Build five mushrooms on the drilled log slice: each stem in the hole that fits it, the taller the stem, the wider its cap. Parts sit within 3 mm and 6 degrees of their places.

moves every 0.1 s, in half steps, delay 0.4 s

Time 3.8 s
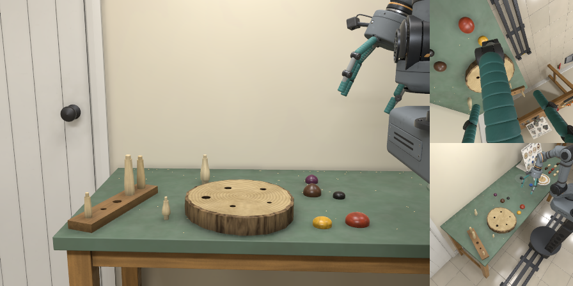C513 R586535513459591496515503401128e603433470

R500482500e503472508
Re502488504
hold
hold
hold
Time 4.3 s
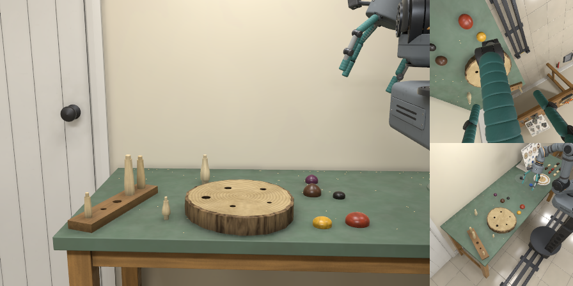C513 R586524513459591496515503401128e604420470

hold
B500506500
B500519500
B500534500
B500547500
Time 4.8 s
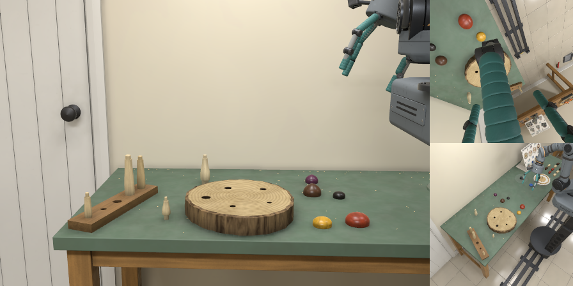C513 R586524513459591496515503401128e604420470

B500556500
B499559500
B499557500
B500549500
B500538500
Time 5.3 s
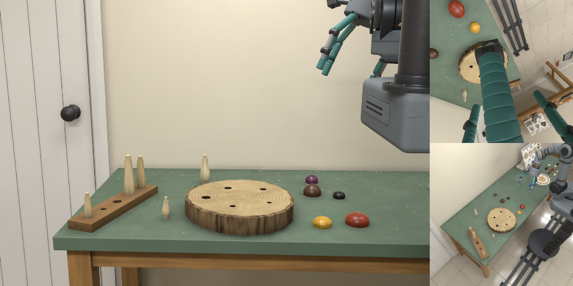C513 R567524514459591496515503401128e585420471

B500524500
hold
hold
B500500500
R502500500500500500500
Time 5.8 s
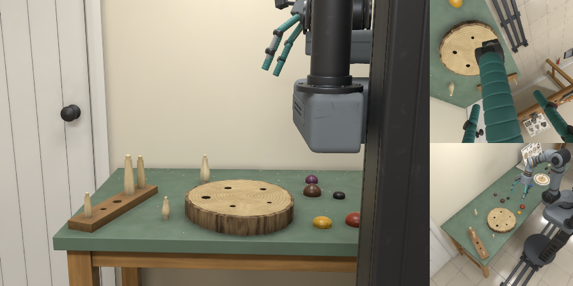C513 R543524515460591496515503401128e563420472

R496508502500500496500
R498516506502500494500
R511522513503500492500
R516530519505498488500
R512538525507498483500
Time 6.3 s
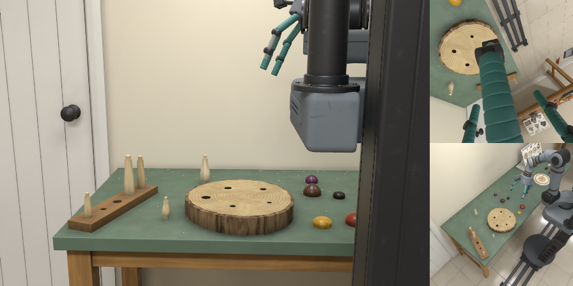C513 R543524515460591496515503401128e560420472

R508546529508498479500
R509550535512498477500
R508550544516498477500
R502550552520498478500
R493550557524496480500
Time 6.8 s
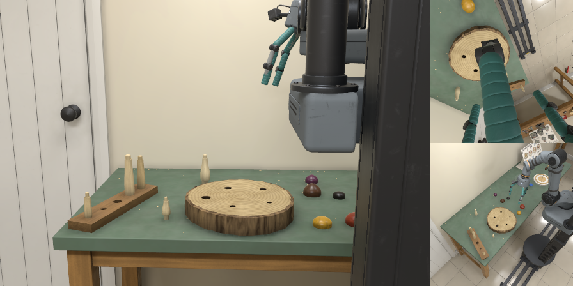C513 R546533521472596500517505402128e559422478

R481546562529494482500e468518529
R469542563531494483500e462520529
R457538564533492487500e456526528
R441532561536490493500e449532520
R424526554536488499500e447532518
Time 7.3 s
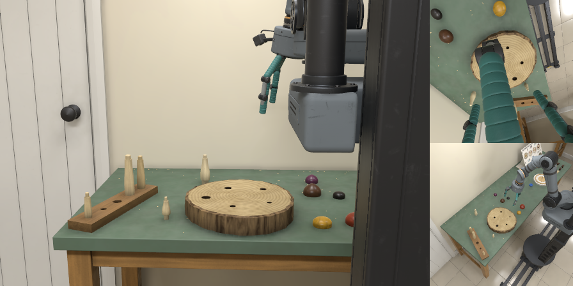C513 R545547534490598516523518404128e552427487

R411520545536488503500e445530518
R403514536535486507500
R398510524531484512500
R393506511529482516500
R394504499525482516500
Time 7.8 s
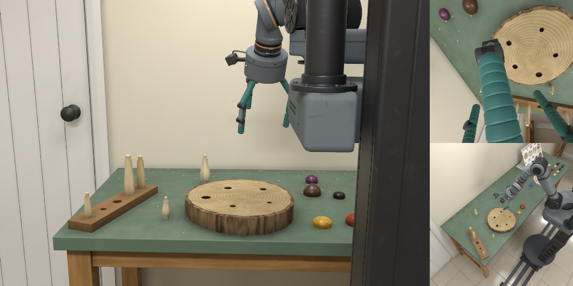C513 R531555549494591541531541414128e542434493

R401502490521482516500
R409500485517484517500e456530502
R420498480513484517500
R434498479509486515500
R446498478507488513500
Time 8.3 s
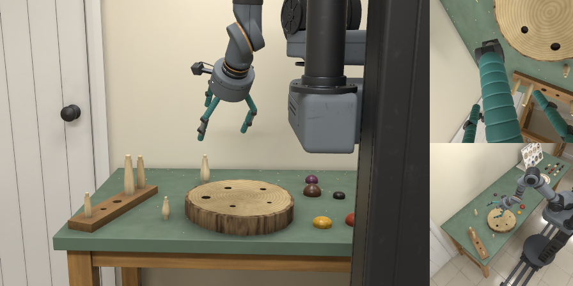C513 R504558553477576561537565433128e527443495

R461498483507492509500
R479500490
R492500497500498502500
hold
hold
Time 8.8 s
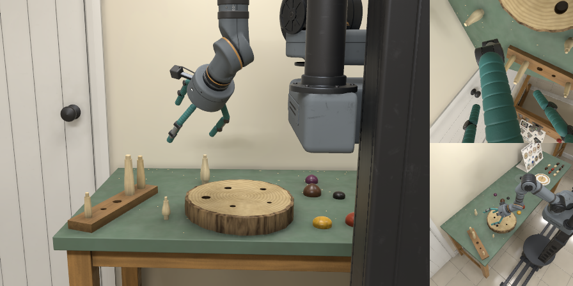C513 R485557548460565564535576445128e518450494

hold
R486500505
R475502512500500500460
R463510517500500500460
R459520519500500500460
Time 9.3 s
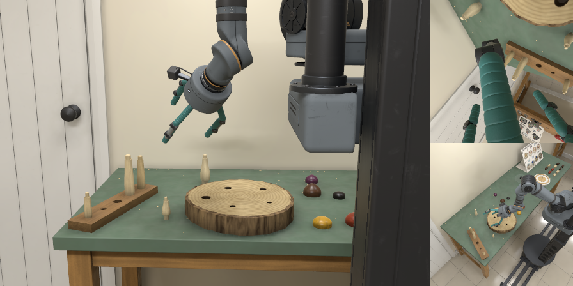C513 R484557547459564564534577446128e517451493

R457528520500500500460
R459530519500500500460
R459530519500500500460
R459528519502500500460
R459530519502500500460
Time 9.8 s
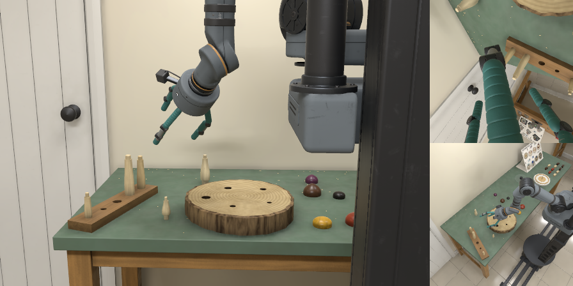C513 R476560551459564564534576446109e513454493

R461530517500500500465
R463526517
R469522515
R481512508
hold
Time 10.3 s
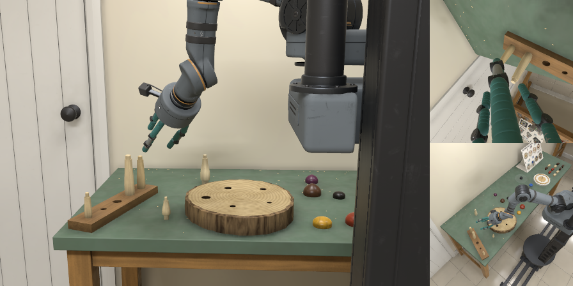C513 R464569557459564565535577446064e506464495

R500498500
hold
R498502500
R482508499
R464516499
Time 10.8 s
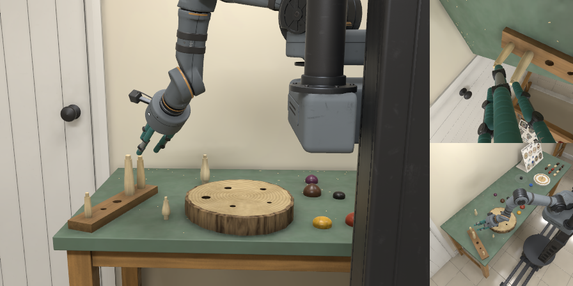C513 R459572559459564565535577446043e502469495

R450526498
R446530502
R455530510
R469526515
R481518514
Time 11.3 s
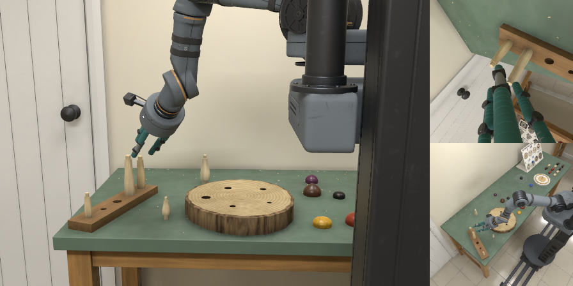C513 R454575559459564565535577446043e500472494

R489512511500498500460
R495506506500498500460
R500504502500500500460
R502502500500500500463
hold
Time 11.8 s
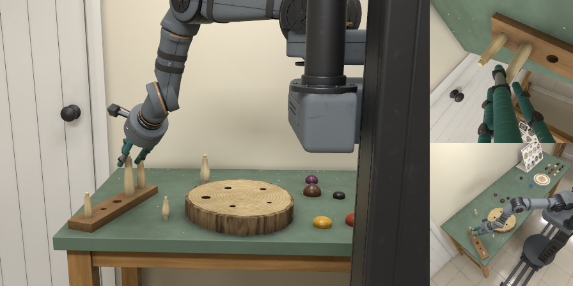C513 R445582562459564565535576446043e496482493

hold
hold
hold
hold
hold
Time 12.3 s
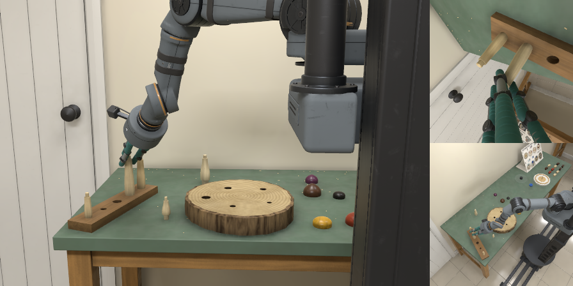C513 R444582562459565564535576446024e496483494

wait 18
R500480500
R504462500
R522456498
R544462496
R566466497500502502500
R584468495
R594472492500502500500
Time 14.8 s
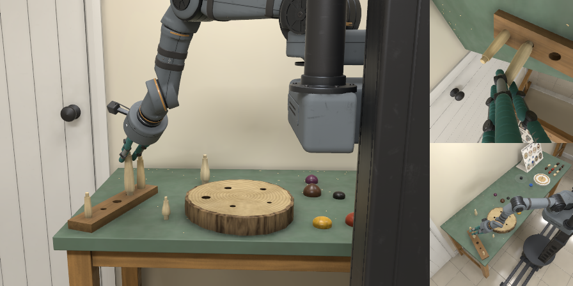C513 R445579562459564564535576446024e496480494

R598476492
R600480494
R602484494500502500500
R602490494500504500500
R602496494
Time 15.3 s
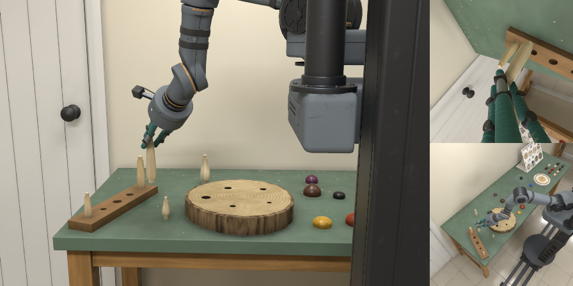C513 R463569561459564565534577446024e505466497

R600502494
R598508494498502500500
R588516495
R574520494
R556522495
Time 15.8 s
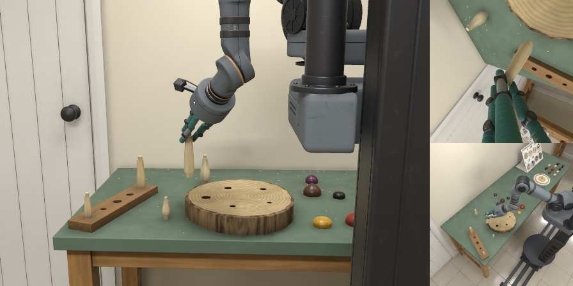C513 R490565558460564566533577445024e521459504

R540522497
R522514500
hold
hold
hold
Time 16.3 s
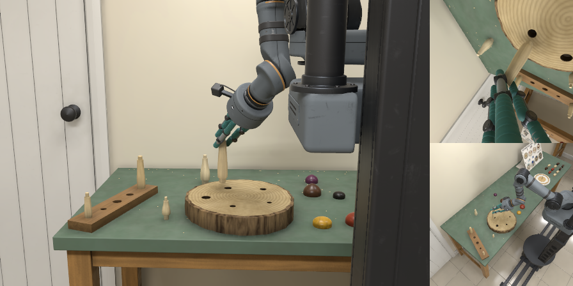C513 R511569556461564566533577445024e538463515

hold
hold
hold
hold
hold
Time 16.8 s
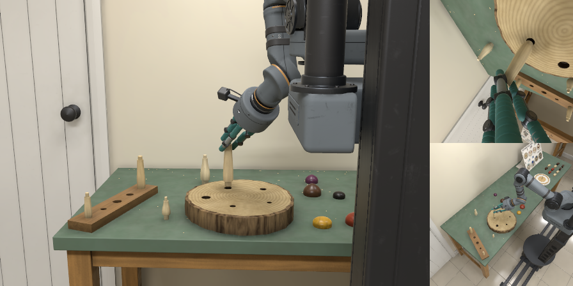C513 R514571556461564566533576444024e541465517

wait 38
R500502498
R500506498
R500508500
R500510500
R500512500
R500512500
R500510500
R500510500
R500512500
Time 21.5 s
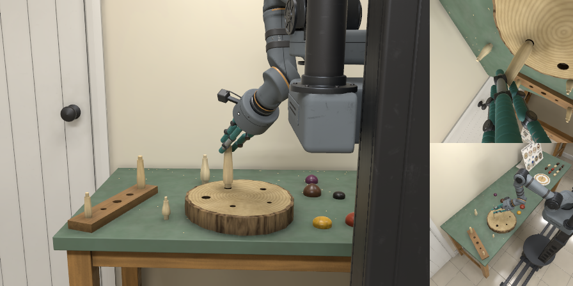C513 R514573556461564566533576445024e541467518

R500512500
R500510500
R500510498
hold
R500500500
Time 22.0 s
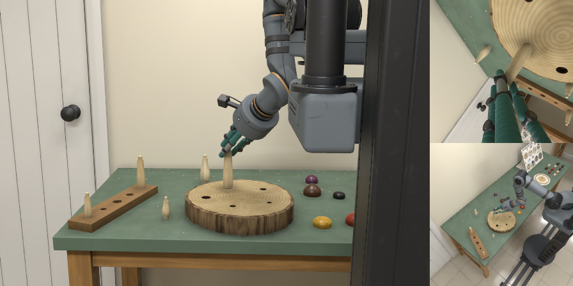C513 R514575556461564566533576444024e541470518

hold
hold
hold
hold
hold
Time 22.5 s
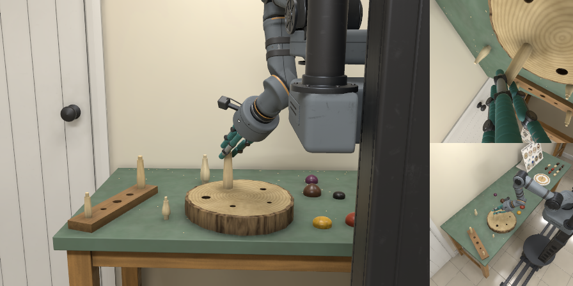C513 R514576556461564566532577445024e541471519

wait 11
R500500500500500500518
hold
hold
hold
hold
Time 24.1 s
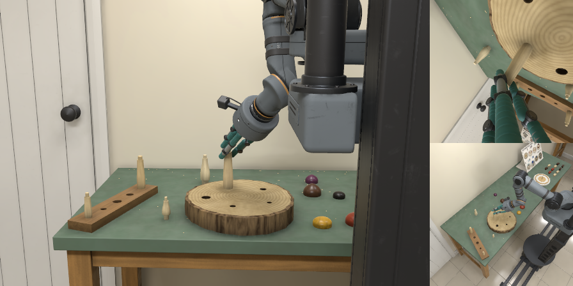C513 R514576556461564566533577445024e541470518

hold
hold
R500488500
R500468500
R500458506
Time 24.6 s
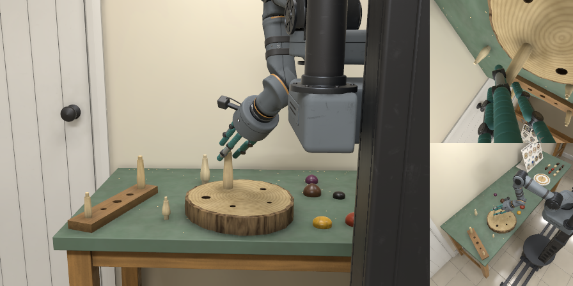C513 R514576556461564566533577445042e541470518

R499460516500498498496
R497470538498494498500
R495480565498492498500
R495496585496490498500
R493510593496486496500
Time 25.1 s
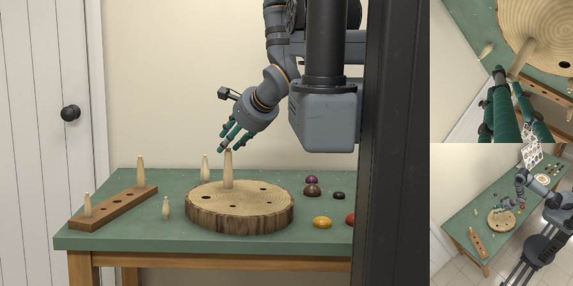C513 R514569557461564566533576445042e541464517

R495526591496486496500
R495542585496486496500
R496552571496486498500
R498554554498488498500
R499550536498492498500
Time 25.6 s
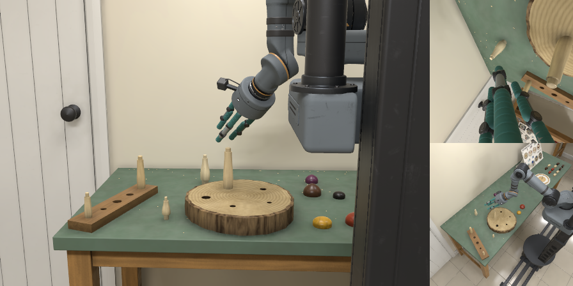C513 R512568577457567560540574446038e545459521

R498542522
R497528512500498500500
hold
hold
hold
